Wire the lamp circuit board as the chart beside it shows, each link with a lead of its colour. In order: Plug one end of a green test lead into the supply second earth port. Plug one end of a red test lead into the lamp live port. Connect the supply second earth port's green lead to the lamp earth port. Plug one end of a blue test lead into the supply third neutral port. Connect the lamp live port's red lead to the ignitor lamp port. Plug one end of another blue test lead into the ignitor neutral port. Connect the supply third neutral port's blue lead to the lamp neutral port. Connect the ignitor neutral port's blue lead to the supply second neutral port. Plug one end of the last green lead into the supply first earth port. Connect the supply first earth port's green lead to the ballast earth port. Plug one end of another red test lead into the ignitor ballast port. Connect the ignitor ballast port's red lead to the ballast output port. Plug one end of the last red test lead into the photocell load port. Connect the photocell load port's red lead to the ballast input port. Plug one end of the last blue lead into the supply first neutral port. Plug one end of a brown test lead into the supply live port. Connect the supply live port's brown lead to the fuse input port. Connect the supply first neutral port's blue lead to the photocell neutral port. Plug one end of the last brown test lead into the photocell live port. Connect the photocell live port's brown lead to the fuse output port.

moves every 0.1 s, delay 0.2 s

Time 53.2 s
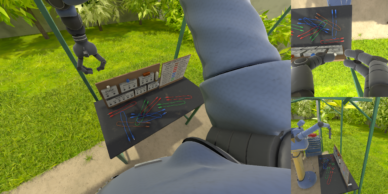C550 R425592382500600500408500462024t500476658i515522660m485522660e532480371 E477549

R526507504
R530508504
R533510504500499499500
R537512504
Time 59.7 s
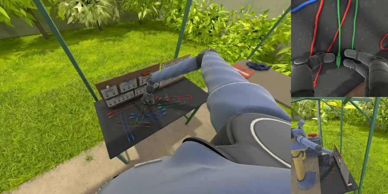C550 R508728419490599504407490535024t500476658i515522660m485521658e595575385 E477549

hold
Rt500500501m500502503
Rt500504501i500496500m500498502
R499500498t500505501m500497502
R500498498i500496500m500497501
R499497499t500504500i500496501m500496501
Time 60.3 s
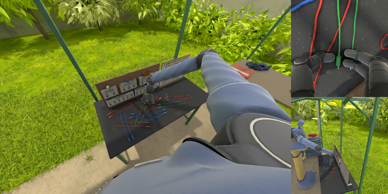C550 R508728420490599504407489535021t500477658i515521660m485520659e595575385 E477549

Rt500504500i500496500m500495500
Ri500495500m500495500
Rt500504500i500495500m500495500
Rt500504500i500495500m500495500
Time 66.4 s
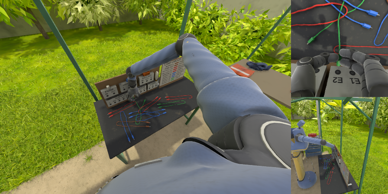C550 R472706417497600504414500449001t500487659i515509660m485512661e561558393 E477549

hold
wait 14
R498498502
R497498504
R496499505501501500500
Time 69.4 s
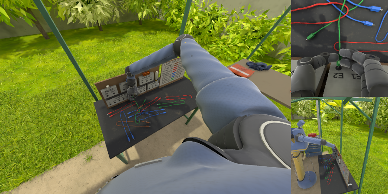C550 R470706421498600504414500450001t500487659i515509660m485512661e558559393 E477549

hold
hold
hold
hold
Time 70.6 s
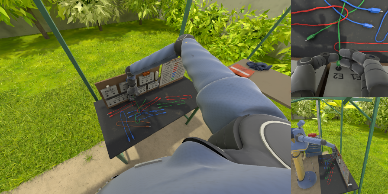C550 R471707420497600504413500450001t500487659i515508661m485512661e559559393 E477549

R497498503
R498497503
R498497503
R498497502
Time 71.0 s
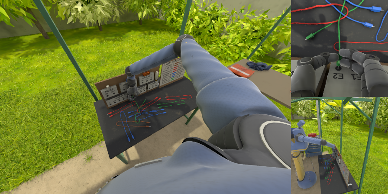C550 R470707421497600504413500450001t500487659i515508661m485512661e558559393 E477549

hold
hold
R497496504e492498501
R495495507e490498501
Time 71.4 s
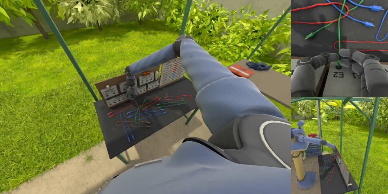C550 R470707422498600504414500450001t500487659i515508661m485512661e558559393 E477549

R494495508
R494495509
hold
R496496505
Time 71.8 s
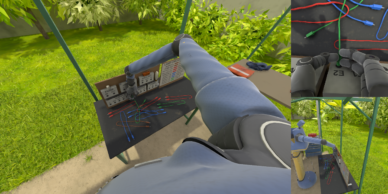C550 R469706424498600504414500450001t500487660i515508661m485512662e555558393 E477549

R497497502
R499498500
hold
hold
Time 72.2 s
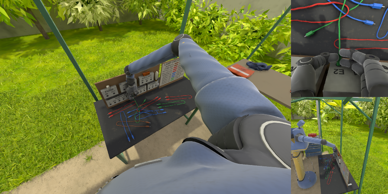C550 R469706424498600504414500450001t500487660i515508661m485512662e555559393 E477549

hold
R499498500
R499498499t500515489i500490492m500486491
Rt500501496i500503497m500500496
Rt500490500i500513499m500510498
R500498499t500488501i500515500m500511499
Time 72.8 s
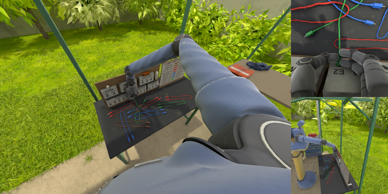C550 R469706424498600504414500450001t500487659i515508661m485512661e556558393 E477549

R500498498t500488501m500511500
Rt500495500i500505501m500505501
Rt500500499m500501500
hold
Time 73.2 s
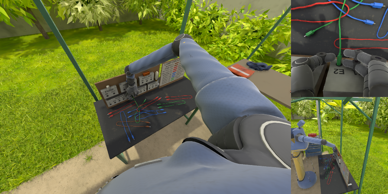C550 R469706424497600504413500450025t500475659i515523660m485523660e556558393 E477549

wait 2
R501492496
R504484491
R510478482
R515478474
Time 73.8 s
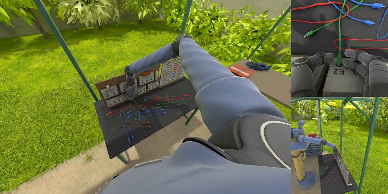C550 R469705423497600504413500450024t500476658i515523660m485523660e558557393 E477549

R520480472500503499500e523488499
R524485476499506499500e524490498
R530490489499513499500
R537495503499519498500
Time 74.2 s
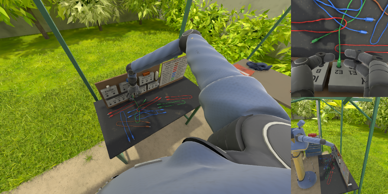C550 R476697413498600505412501452024t500476658i515523660m485523660e568551392 E477549

R545502516499526497500
R550508524499531497500e529511495
R553513527499534497500e526513495
R554517527499535497500e525515494
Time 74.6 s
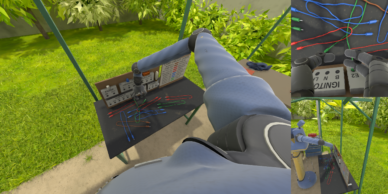C550 R493696416502600504402502481024t500476658i515523660m485523660e582553390 E477549

R554519527498535497500e523519494
R552519526498533498500e521519494
R550519524498531498500
R545517522499528498500
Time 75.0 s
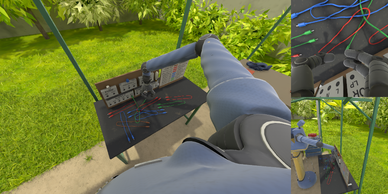C550 R515704427506600499405506530024t500476658i515523660m485523660e592559387 E477549

R537517518499524498500
R529516516500519499500
R520515513500514499500
R512512512500510499500e491511502
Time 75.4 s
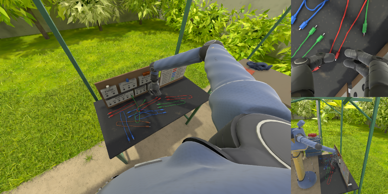C550 R533712436507600494424510564024t500476658i515523660m485523660e598566385 E477549

R503507509
R498503506
hold
hold
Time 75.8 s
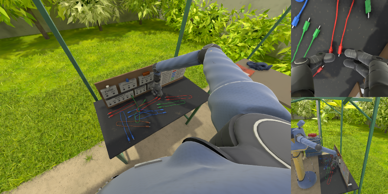C550 R537717441507599492432511572024t500476658i515523660m485523660e595569385 E477549

hold
hold
hold
hold
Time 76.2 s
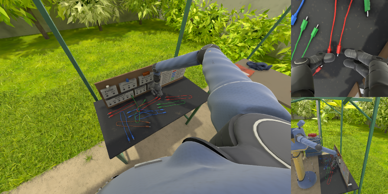C550 R537717441507599492432510572024t500476658i515523660m485523660e595569385 E477549

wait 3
R499498499500501500500
hold
R499498499500500500500
hold
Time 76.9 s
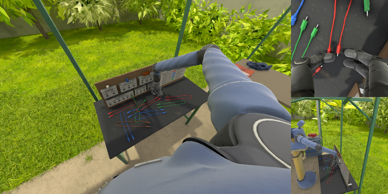C550 R537717441507599492432511573024t500476658i515523660m485523660e595569385 E477549

R499500497501501501500
R498503495502502502500
R497507492503504503500
R494512490504507504500
R494515489505507504500
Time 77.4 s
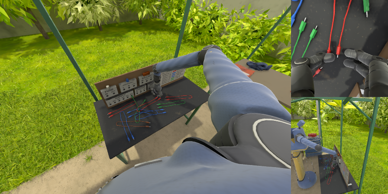C550 R537719440505600495434507575024t500476658i515523660m485523660e598570384 E477549

R495514491504505503500
R497512494503503502500
R498511497
R499507499
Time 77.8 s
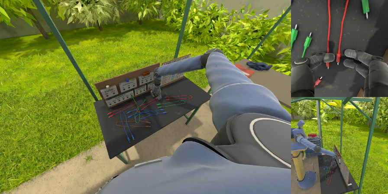C550 R534725437501600500440501580024t500476658i515523660m485523660e602575382 E477549

hold
hold
R500499498
hold
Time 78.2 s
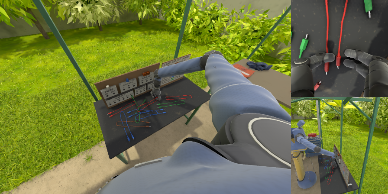C550 R534728437500600500440500580024t500476658i515523660m485523660e602576382 E477549

hold
R499500499t500499501
R499501499
hold
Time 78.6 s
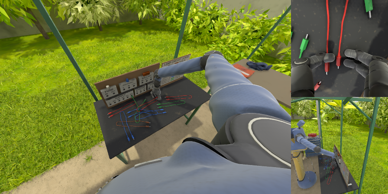C550 R534728437500600500440500580024t500476658i515523660m485523660e602576382 E477549

hold
hold
R500497498t500505500i500495500m500495500
R500495498
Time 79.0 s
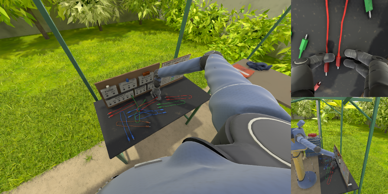C550 R534728437500600500440500580024t500476658i515522660m485523660e601577382 E477549

Ri500495500
Rt500503500i500495500m500495500
Rt500503500i500495500m500495500
Rt500503500i500495500m500495500
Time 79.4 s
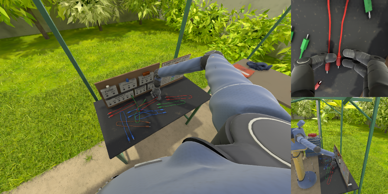C550 R534727437500600500440500580014t500481658i515517660m485518660e602576382 E477549

Rt500503500i500495500m500495500
Rt500504500i500495500m500495500
R500498499t500504500i500495500m500495500
Rt500499500i500495500m500499500
